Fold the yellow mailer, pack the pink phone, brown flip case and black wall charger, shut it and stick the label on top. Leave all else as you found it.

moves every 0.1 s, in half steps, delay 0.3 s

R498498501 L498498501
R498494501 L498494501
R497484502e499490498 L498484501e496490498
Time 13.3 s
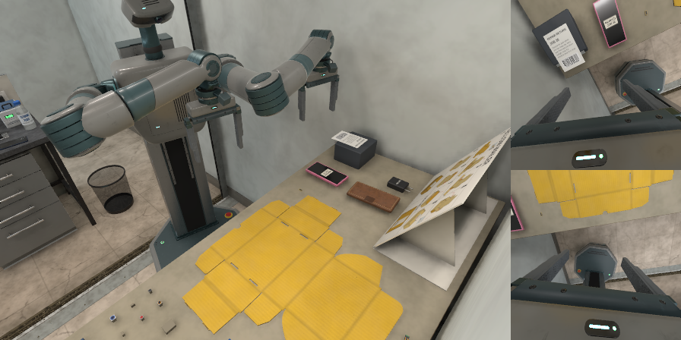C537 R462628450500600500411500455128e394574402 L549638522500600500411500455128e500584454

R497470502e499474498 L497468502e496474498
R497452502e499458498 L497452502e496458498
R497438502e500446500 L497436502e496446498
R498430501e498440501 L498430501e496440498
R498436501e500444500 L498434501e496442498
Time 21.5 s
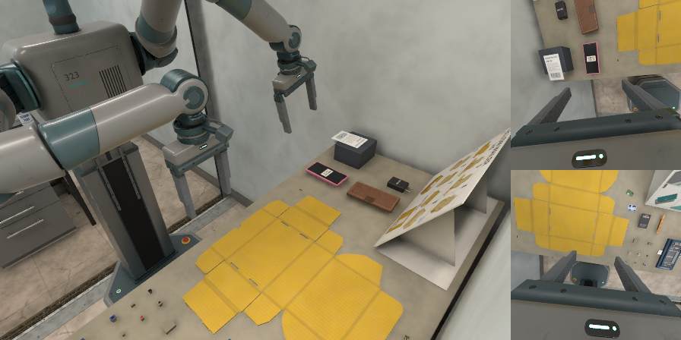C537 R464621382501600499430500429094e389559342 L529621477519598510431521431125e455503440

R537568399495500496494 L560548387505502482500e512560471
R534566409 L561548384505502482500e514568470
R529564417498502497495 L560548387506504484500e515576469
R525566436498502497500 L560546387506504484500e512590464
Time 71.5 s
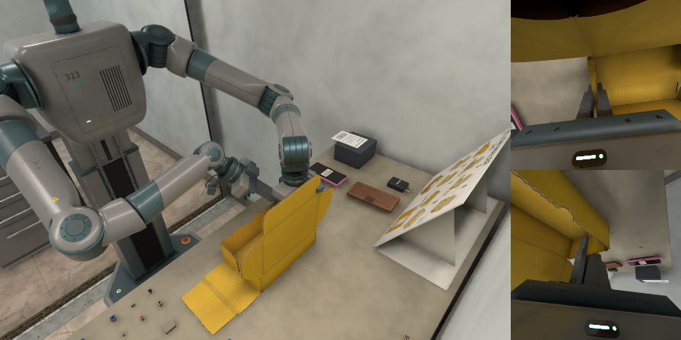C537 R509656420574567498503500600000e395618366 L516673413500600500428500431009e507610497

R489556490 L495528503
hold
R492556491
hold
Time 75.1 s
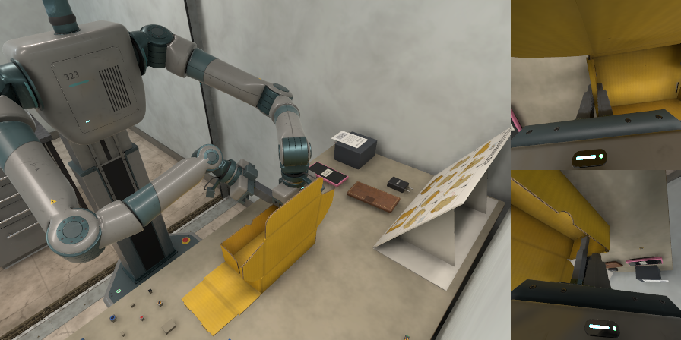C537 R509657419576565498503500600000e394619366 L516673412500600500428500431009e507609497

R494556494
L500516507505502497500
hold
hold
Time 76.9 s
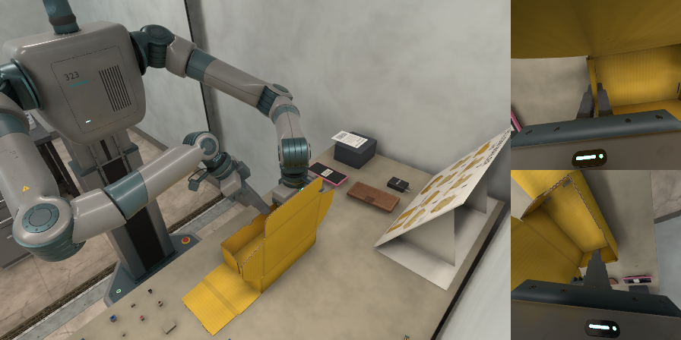C537 R494651406550587500486508599000e394599353 L516674412501600500427500431009e507609497

R403498417486428530500
R400502412490412518500
R398506409492404510500
R403516403494402509500
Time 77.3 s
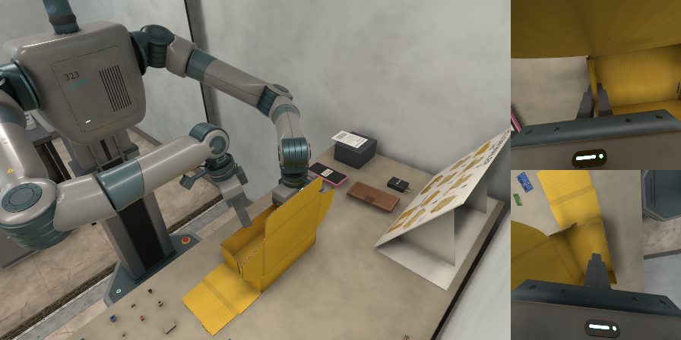C537 R480650394519598499464508593000e395586350 L516674412501600500428500431009e507609497

R412530398494400506500
R420542392494400506500
R428550389494400506500
R435556392493400507500
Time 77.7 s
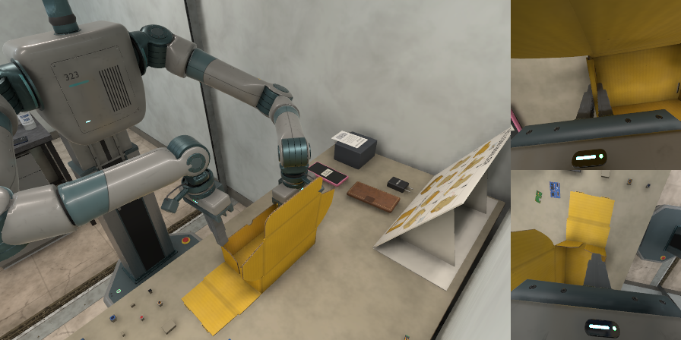C537 R465651380512599501424509564000e382582340 L516674412501600500428501431009e507609497

R442558397493400507500
R454566411493400507500
R467572424493400507500
R477574439492400505500
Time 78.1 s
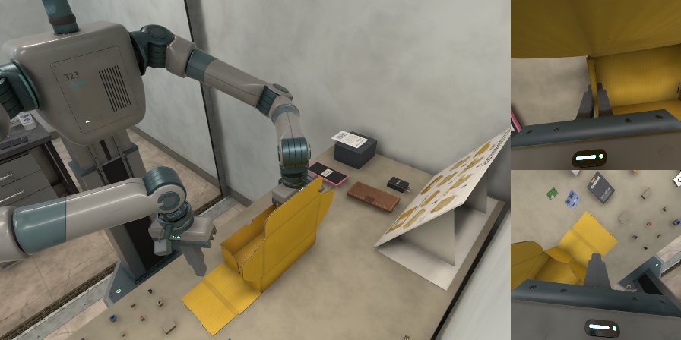C537 R453658363508600503401507515000e368583333 L516674412501600500428501431009e507609497

R486572452493404504500
R494560468495424503500
R499550484495448503500
R505532497
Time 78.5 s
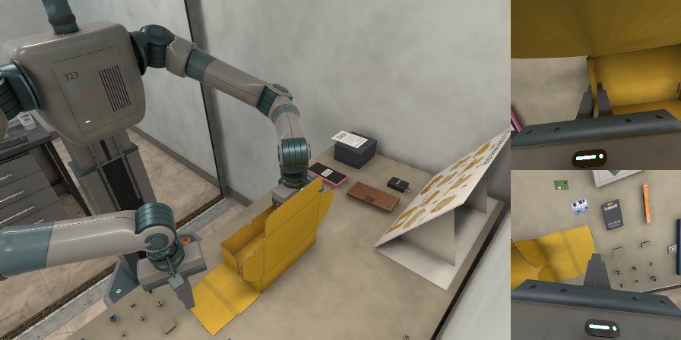C537 R447667351503600502405504468000e363585332 L516674412501600500428501431009e507609497

R509518506498488501500
R511506510
R512502511
R511502510
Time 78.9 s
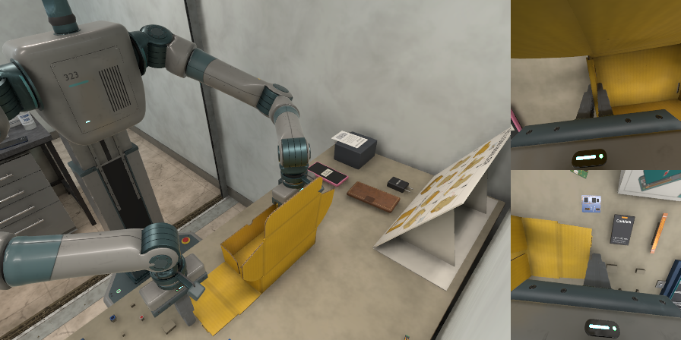C537 R446678346500600500426500433000e365588333 L516674412501600500428501431009e507609497

R508500509
R507494507502500496500
R507490507506500491500
R508486509517500482500
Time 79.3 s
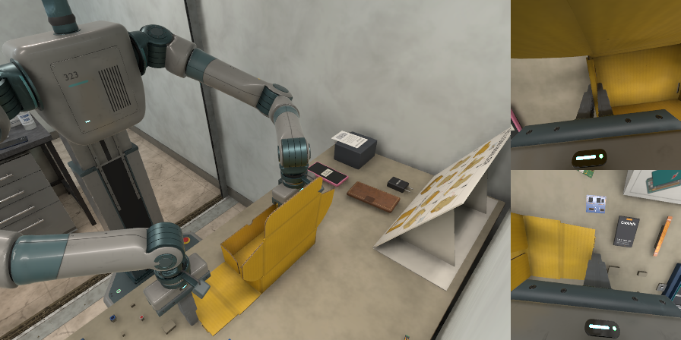C537 R447678347500600500427500431000e366588334 L516674412501600500428501431009e507609497

R508482509526500471500
R509480511532500465500
R509480511535500463500
R510480512537500462500
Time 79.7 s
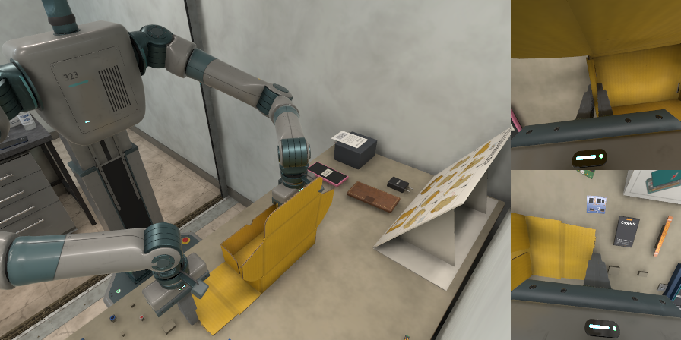C537 R447677347502600502427503431000e364588333 L516674412501600500428501431009e507609497

R514480515537500462500e425530494
R516480518537500462500e435534499
R521482522536500460500
R527484527535500463500
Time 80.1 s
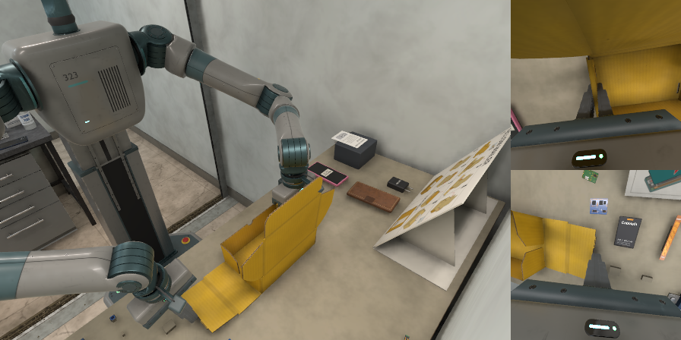C537 R448675348521596519430528434000e351592330 L516674412501600500428501431009e507609497

R534490533534500464500
R538494537530500469500
R535492532524502475500
R530478528515502483500
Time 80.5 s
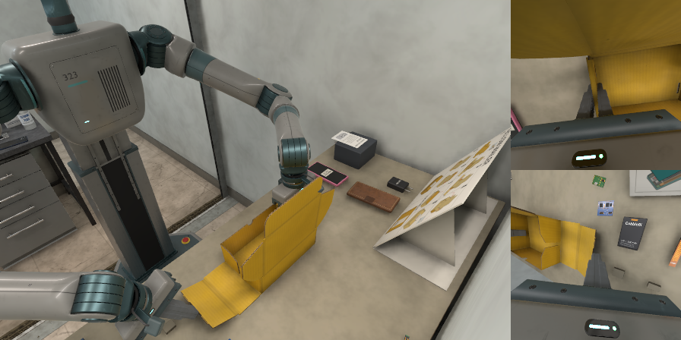C537 R449672349539585536439553442000e340597330 L516674412501600500427501431009e507609497

R526462526
R530450528
R535446535
R543452541
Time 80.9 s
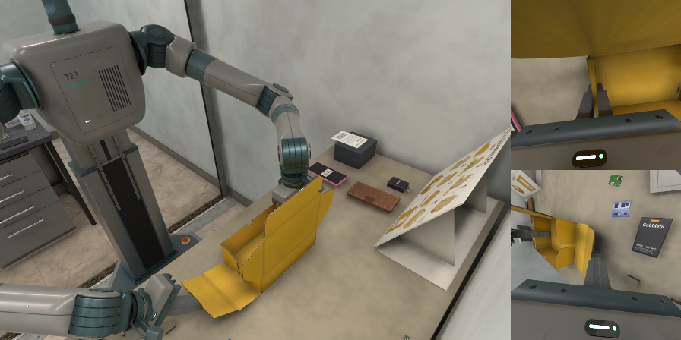C537 R455671354550572547448569450000e338604333 L516674412501600500427501431009e507609497

R548458548
R554470553
R558478556e559492507
R557492554e561498510
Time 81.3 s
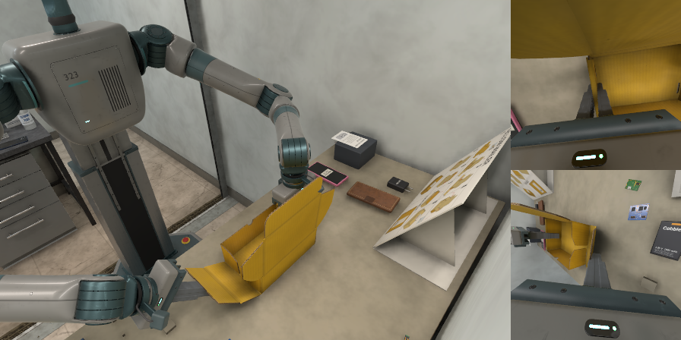C537 R460663359552571548449571451000e341602332 L516674412501600500428501431009e507609497

R552502550e558502512
R537504535
R520506520
hold
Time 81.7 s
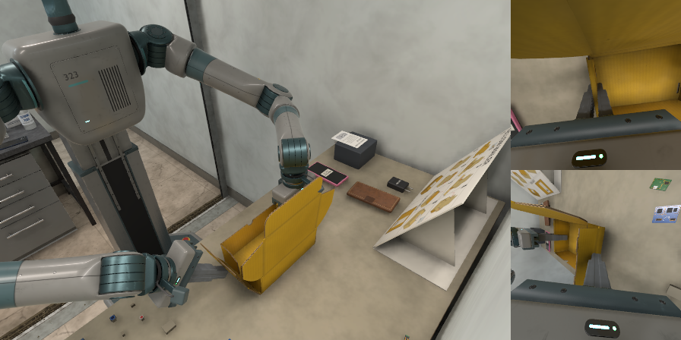C537 R468659367552571548449571451000e349600333 L516674412501600500427501431009e507609497

hold
hold
hold
R506502506500500500510
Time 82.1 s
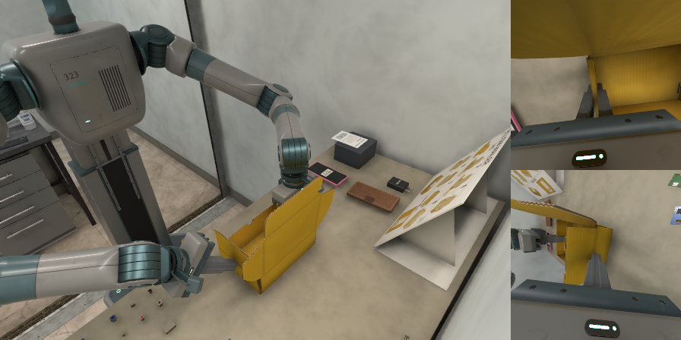C537 R473660371552571548449571451000e354601334 L516674412501600500427501431009e507609497

R511504510500500500518
R513502513
R512500511500500500518
R518496517494500506500
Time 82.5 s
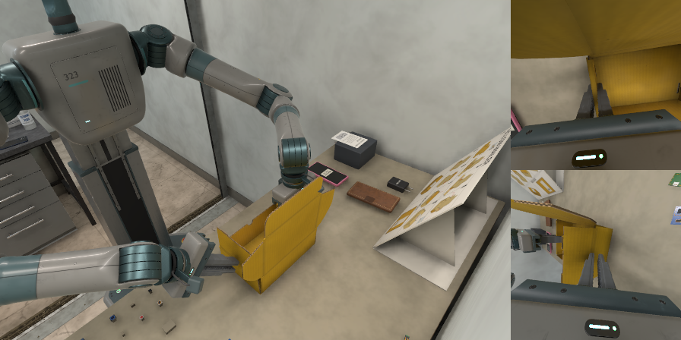C537 R473660372552571548449571451018e354601334 L516674412501600500427501431009e507609497

R526490526487500513513
R532492531479500523500
R531496532470500531506
R526502526466500536500
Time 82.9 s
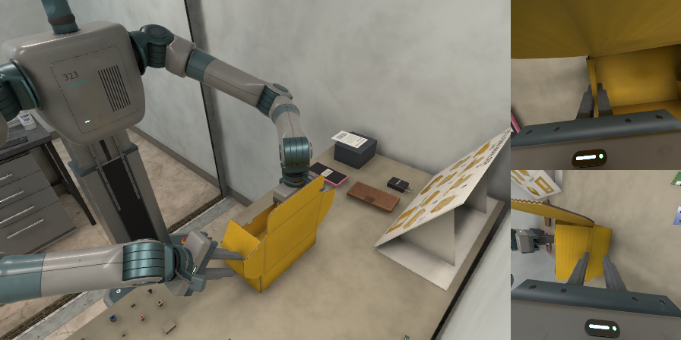C537 R474660372551572547447569450046e355601335 L516674412500600499428499431009e507609498

R518506517465500537500 L496518501499502503500
R511510510463502538500
R506512506463502538497
R504516502463500538500
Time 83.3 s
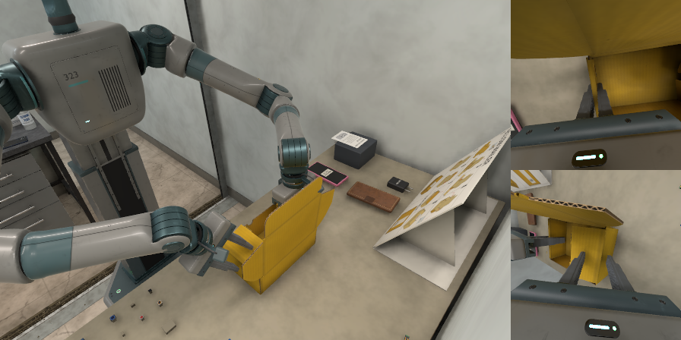C537 R479660377538585536438552441052e368592336 L516674412501600500428501431009e507609497

R502520499463500538494
R501530497463500538500
R499540498465500535494
R498552497476500525500
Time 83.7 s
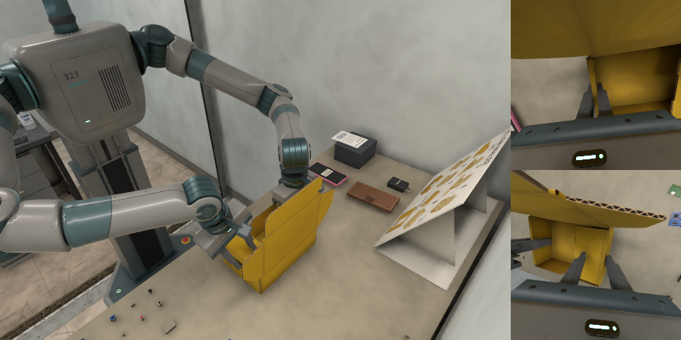C537 R479662378519596518430526434046e384584341 L516674412501600500427500431009e507609497

R499560498487500513495
R496558498
R497554499499500498490
R494536499499500498490
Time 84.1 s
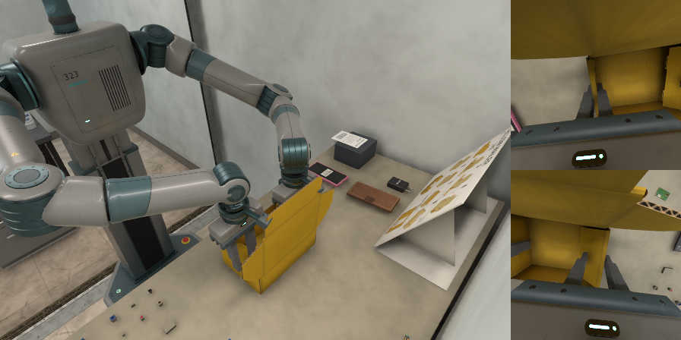C537 R479667377501600501427501432038e399580351 L516674412501600500427500431009e507609497

R498522501499500498490
R497508499502500499494
R494504499500500500490
R492500495500500500490
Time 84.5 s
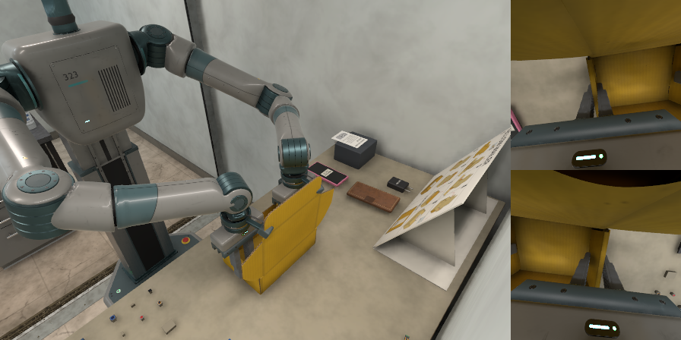C537 R478673376500600499427500432027e400583353 L516674412501600500427501431009e507609497

R490498495498500501490
R490496495499502503490
R491496494499502503490
R493498497499500503491
